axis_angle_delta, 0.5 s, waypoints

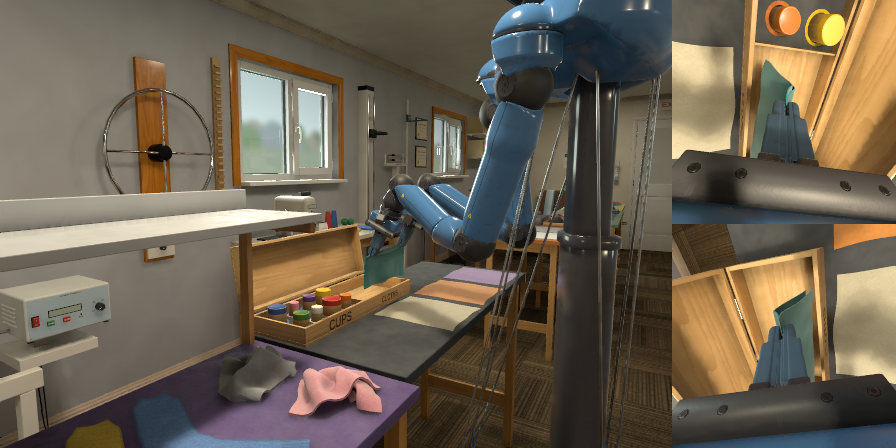R 374 -315 197, 40 -14 -91, -85 32 -42, 2. L 446 -127 195, 39 -15 -91, 85 -32 42, 2. Base. Camera 236 1239 441, 23 -97 -12, -97 -23 -1

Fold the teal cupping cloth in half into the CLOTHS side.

right position: 5.3 -3.4 -0.3; rotation: -0.81 -0.09 -0.59 0.4; gripper: 0.0
left position: 5.3 -3.3 -0.3; rotation: 0.10 -0.93 0.34 0.2; gripper: 0.1
base: 0.0 0.0 0.0
